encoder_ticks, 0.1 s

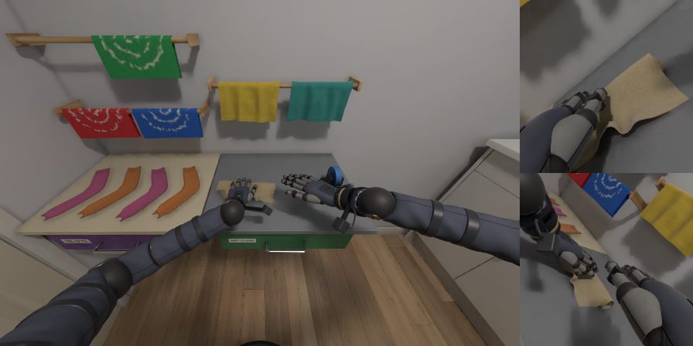R joints 75 65 -88 123 49 -29 35, 515 -141 874, 28 25 -93, 69 62 37, 30, tips 55 104 75, 26 144 97, 4 154 102, -17 145 98, -40 123 86. L joints 43 24 -62 101 0 -72 63, 610 58 773, 33 -1 -94, -94 3 -33, 30, tips 55 -104 74, 27 -143 97, 4 -153 102, -17 -145 98, -40 -123 85. Torso joints 596. Base. Head 0 39. Camera 136 0 1319, 78 0 -63, 0 -100 0
2898,2792,1047,3447,2601,1718,2446,30,55,104,75,26,144,97,4,154,102,-17,145,98,-40,123,86,2542,2321,1343,3192,2050,1229,2768,30,55,-104,74,27,-143,97,4,-153,102,-17,-145,98,-40,-123,85,596,0,0,2048,2047,2492

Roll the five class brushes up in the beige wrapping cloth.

2899,2792,1047,3447,2603,1717,2445,30,55,104,75,26,144,97,4,153,102,-17,145,98,-40,122,86,2561,2323,1338,3196,2095,1206,2762,30,55,-104,74,27,-143,97,4,-153,102,-18,-145,98,-40,-123,85,595,0,0,2048,2047,2492
